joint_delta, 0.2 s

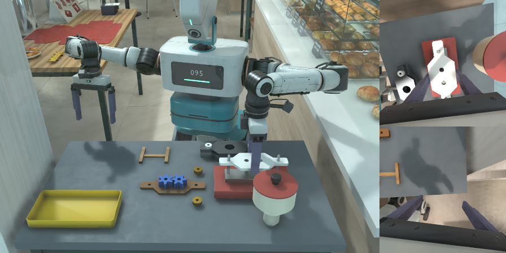R joints 146 80 -121 127 -73 98 -138, 343 -340 94, 14 1 -99, 8 -100 0, 128. L joints 115 52 -98 97 -73 100 -28, 458 273 100, 0 0 -100, 96 26 0, 79. Torso joints 193. Base. Camera 1384 386 788, -81 -27 -52, -31 95 -3

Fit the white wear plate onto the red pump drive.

L484507495513487482503488 B500500500
